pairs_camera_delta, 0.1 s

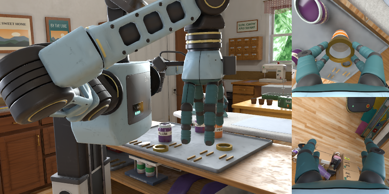R 103 52 527, 4 99 14, 35 -15 93, 112, tips 19 -66 131, 19 66 131, -19 66 131, -19 -66 131. L 354 68 1511, 4 99 14, 97 0 -25, 54, tips 19 34 130, 19 -36 131, -19 -37 131, -19 35 131. Base. Camera 445, -4 -99 -14

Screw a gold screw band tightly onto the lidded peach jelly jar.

R: position x=+0 y=+0 z=+0 thumb thumb_x=+0 thumb_y=+0 thumb_z=+0 index index_x=+0 index_y=+0 index_z=+0 middle middle_x=+0 middle_y=+0 middle_z=+0 ring ring_x=+0 ring_y=+0 ring_z=+0 | L: position x=+1 y=+36 z=+5 rotation rx=+0.0 ry=+0.0 rz=-0.2 grip=-15 thumb thumb_x=+0 thumb_y=-27 thumb_z=-8 index index_x=+0 index_y=+42 index_z=-16 middle middle_x=+0 middle_y=+43 middle_z=-16 ring ring_x=+0 ring_y=-41 ring_z=-15 | base forward=+0 left=+0 turn_left=+0.0
